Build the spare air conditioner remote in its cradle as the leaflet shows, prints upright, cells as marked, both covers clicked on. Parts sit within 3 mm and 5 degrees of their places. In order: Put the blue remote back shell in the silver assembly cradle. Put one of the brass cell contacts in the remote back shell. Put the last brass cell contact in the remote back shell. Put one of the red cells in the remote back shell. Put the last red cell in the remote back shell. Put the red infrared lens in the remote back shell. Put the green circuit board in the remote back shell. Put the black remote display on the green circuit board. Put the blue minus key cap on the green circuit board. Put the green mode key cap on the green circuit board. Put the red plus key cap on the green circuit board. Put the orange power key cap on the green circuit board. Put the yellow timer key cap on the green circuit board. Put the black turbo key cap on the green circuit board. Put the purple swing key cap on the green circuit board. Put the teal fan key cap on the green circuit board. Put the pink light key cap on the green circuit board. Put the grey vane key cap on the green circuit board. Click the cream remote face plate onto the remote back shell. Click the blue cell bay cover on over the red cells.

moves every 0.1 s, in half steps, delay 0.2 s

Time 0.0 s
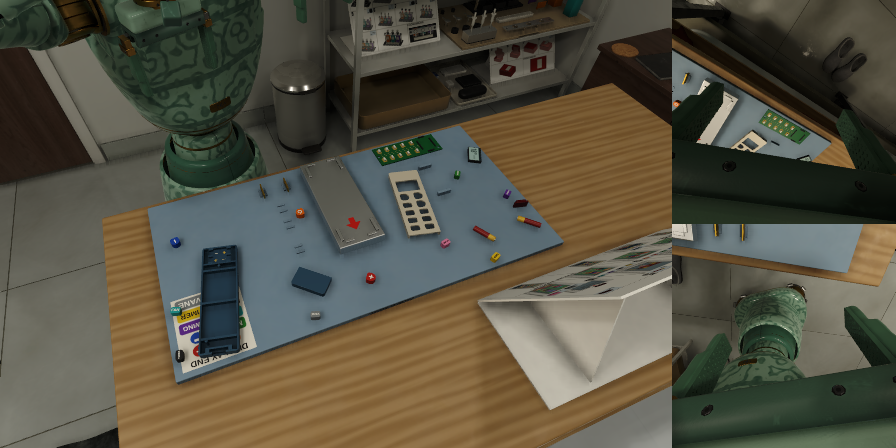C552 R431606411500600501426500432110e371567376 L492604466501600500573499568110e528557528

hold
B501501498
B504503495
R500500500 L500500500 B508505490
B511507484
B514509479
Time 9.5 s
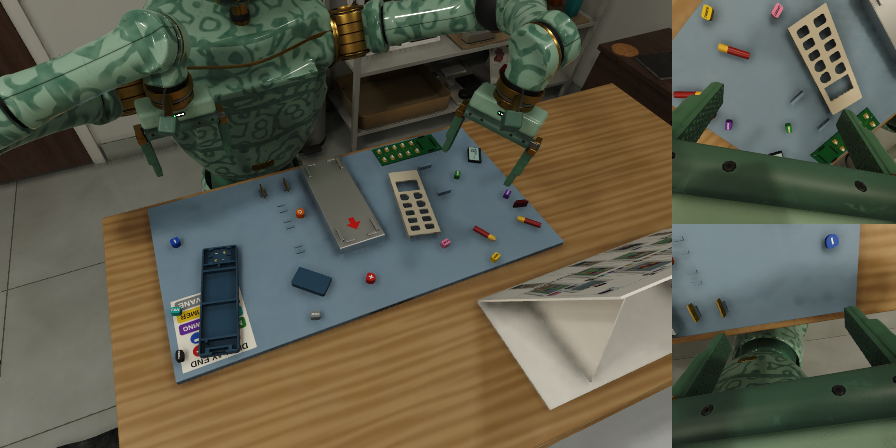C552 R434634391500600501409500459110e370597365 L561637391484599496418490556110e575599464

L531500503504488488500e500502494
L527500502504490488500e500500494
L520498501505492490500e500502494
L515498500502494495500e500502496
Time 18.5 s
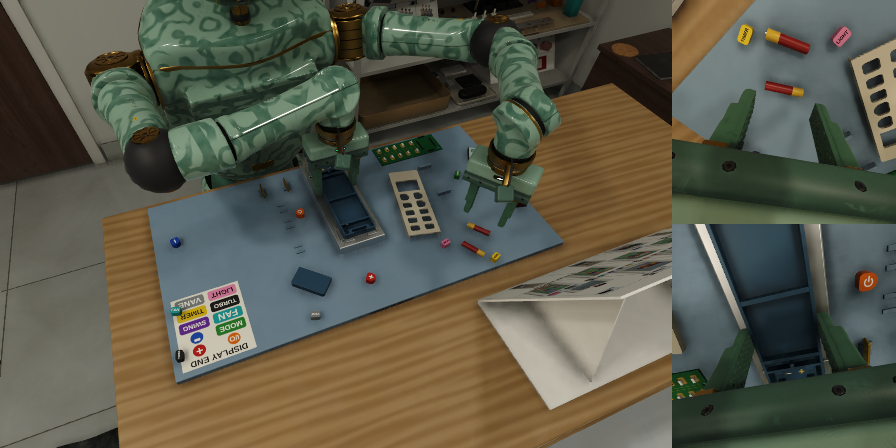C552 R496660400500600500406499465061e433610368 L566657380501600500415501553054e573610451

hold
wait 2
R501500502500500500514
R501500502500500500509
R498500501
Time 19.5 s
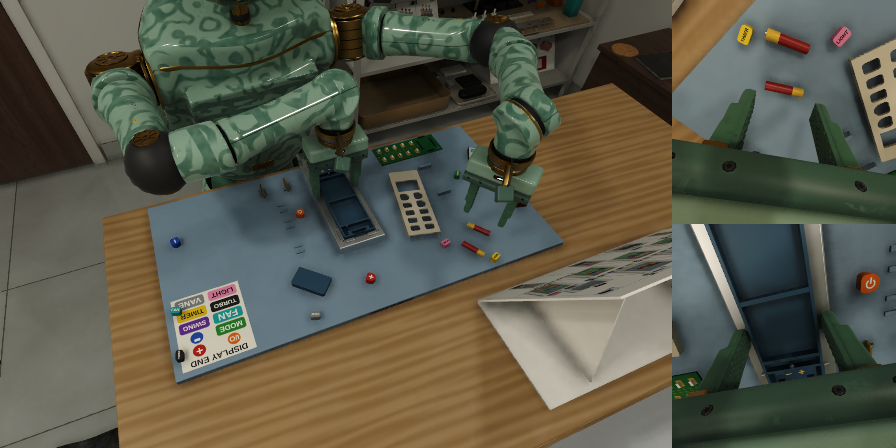C552 R496661400500600500406500465070e432611367 L566657380501600500415501553054e573610451

R498454501
R484462504
R463482510
R434494517500500500460
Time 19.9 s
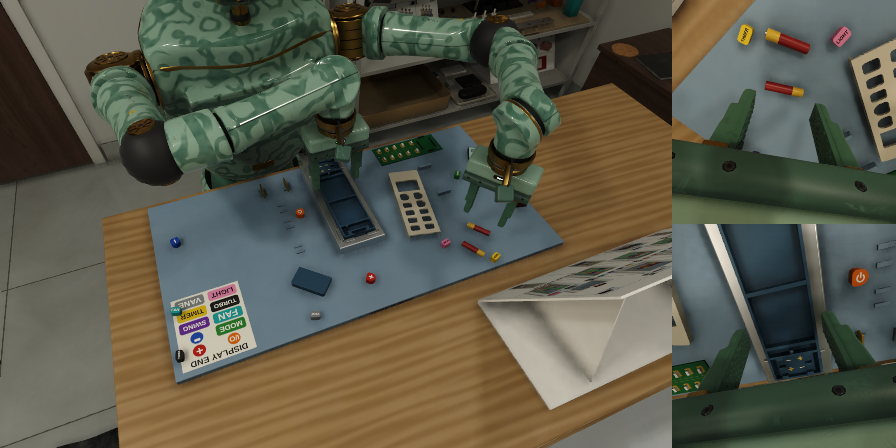C552 R496654400500600500406500465070e432606368 L566657380501600500415501553054e573610451

R404498525500500500460e443514469
R399502527500500500460 L498498501
R418510521501500502477
R448514516
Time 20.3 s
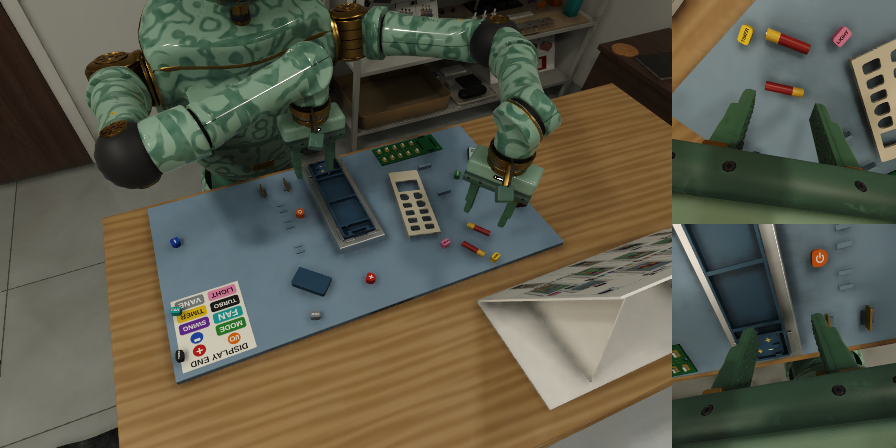C552 R482651403500600500407500464036e424606364 L566657380501600500415501553054e573611451

R476518510
R493516503
hold
hold
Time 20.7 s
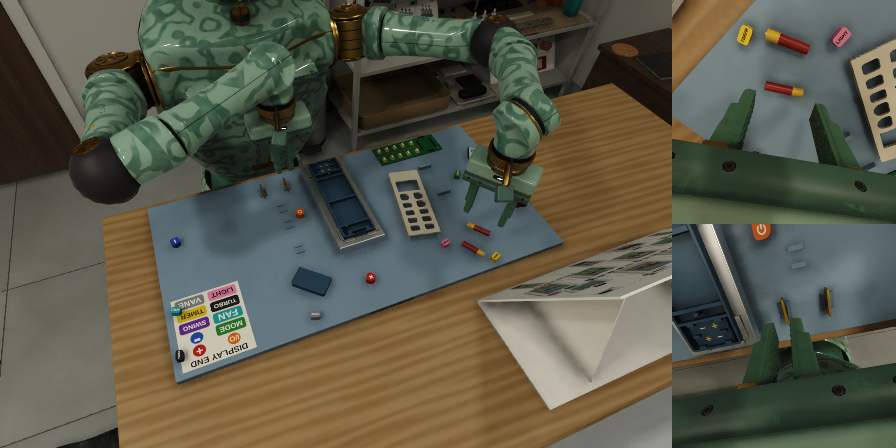C552 R470654407500600500407500464013e417610361 L566657380501600500415501553054e573611451

hold
R501510502
R501520502
R500528500500498500500
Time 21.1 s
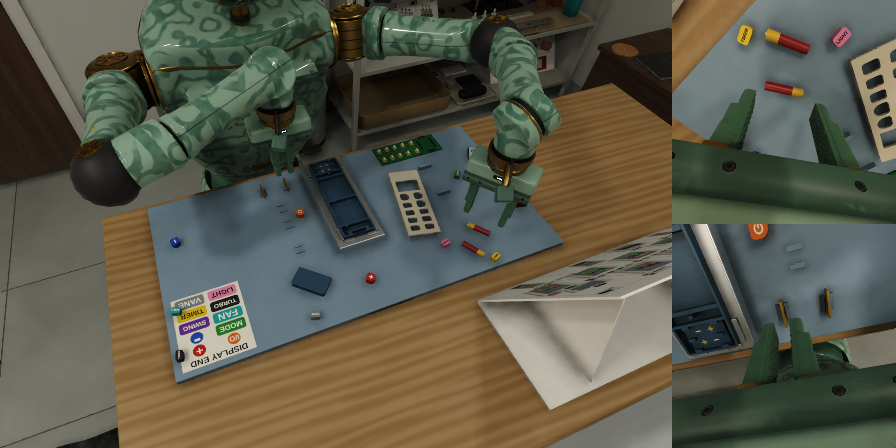C552 R470655407499600500407499464013e417610361 L566657380501600500415501553054e573611451

R500530500
R498526501
R499518503
R501510502
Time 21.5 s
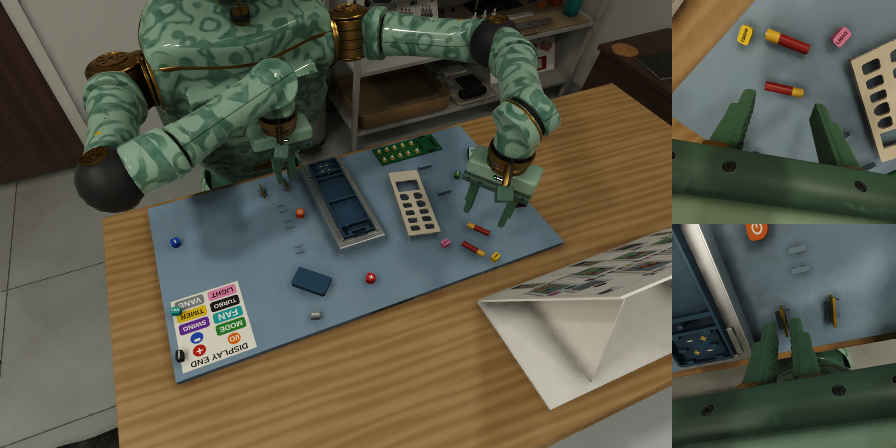C552 R470661407499600500407499464013e417614360 L566657380501600500415501553054e573611451

R501504502
R498502501
R498500501500500500487
hold
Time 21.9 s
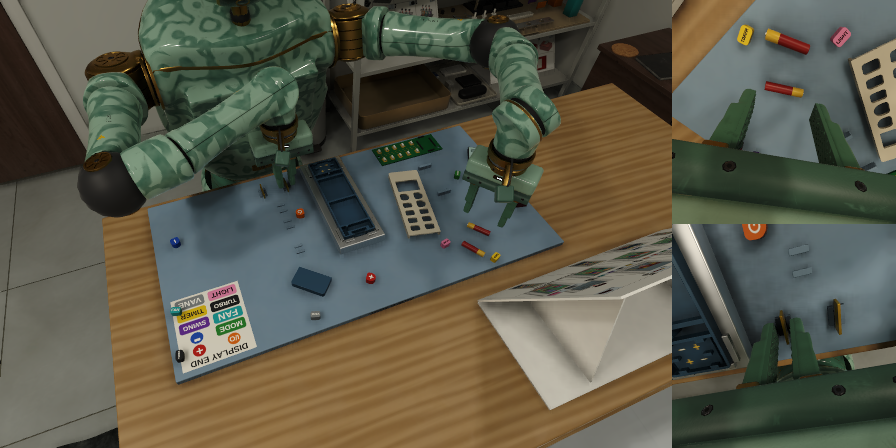C552 R471664407499600500407499464013e417615360 L566657380501600500415501553054e573611451

hold
hold
R498496501
R498484501
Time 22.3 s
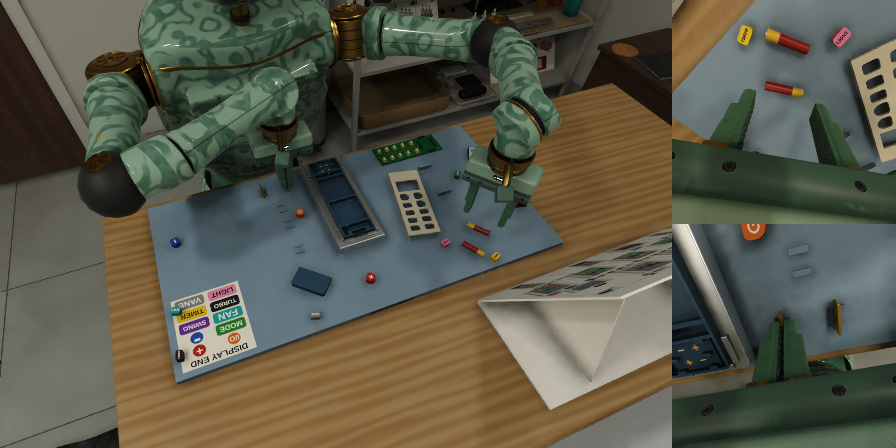C552 R470664407499600500407499464003e417615360 L566657380501600500415501553054e573611451

R500468500
R501446502
R503434503e503462507
R516446507e517474510
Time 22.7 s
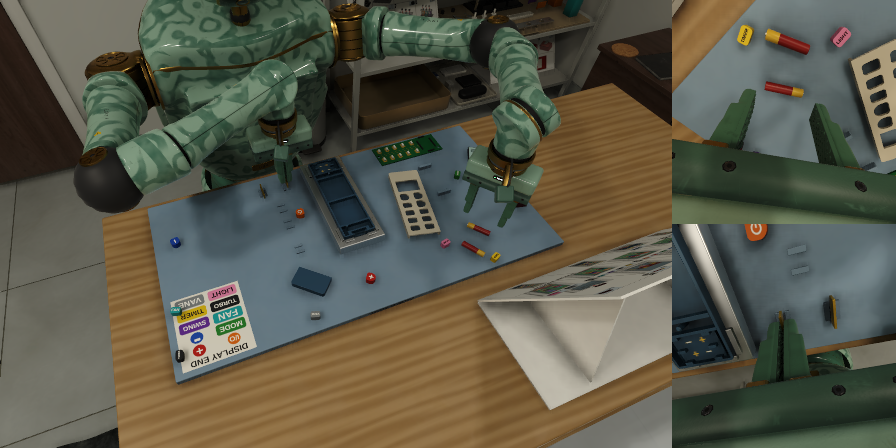C552 R470659407499600500407499464003e417613360 L566657380501600500415501553054e573611451

R533472513e534482517
R558488522e555486526
R576496530e569490533
R582500532e574494540
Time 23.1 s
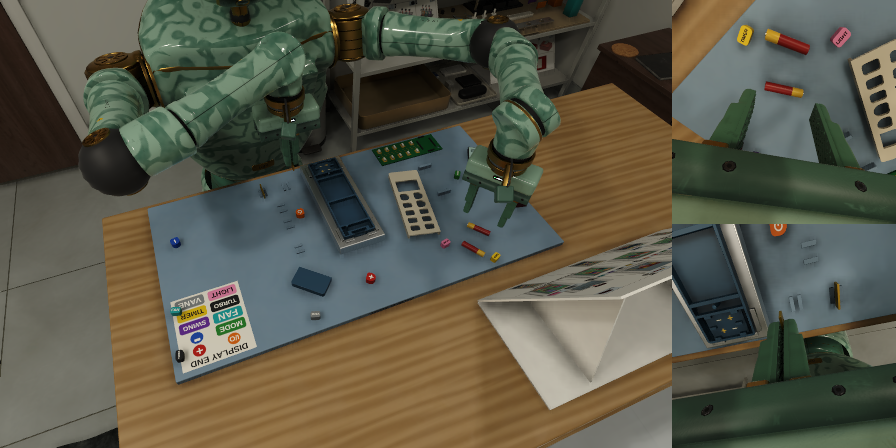C552 R476650408499600500407499464003e421607363 L566657380501600500415501553054e573611451

R578502529499502498500e565498539
R561510523
R539518517
R518524508
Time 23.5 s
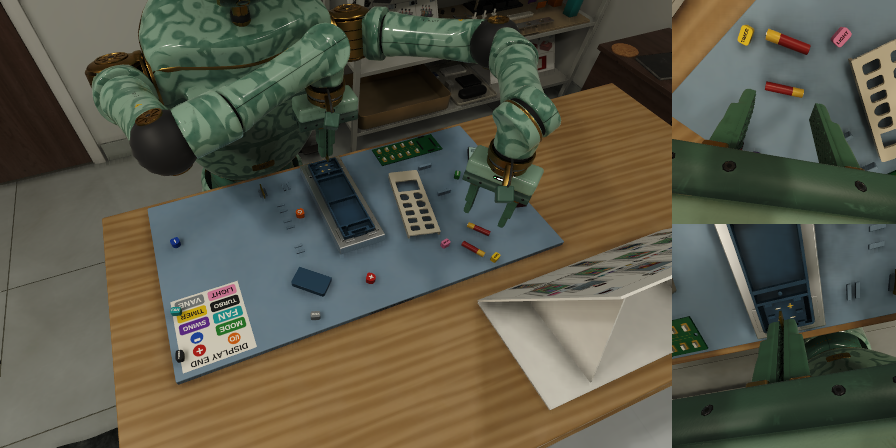C552 R493650414498600500407498465003e436605371 L566657380501600500415501553054e573611451

R506522504
R501512502
hold
hold
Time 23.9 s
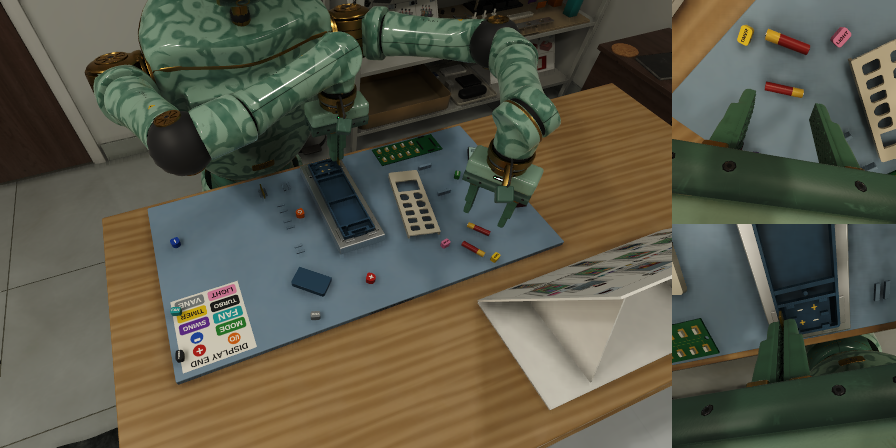C552 R497655416499600500407499465003e440607373 L566657380501600500415501553054e573611451

R496504501
R496506501500498500500
R498508501
R501508502
R499506503
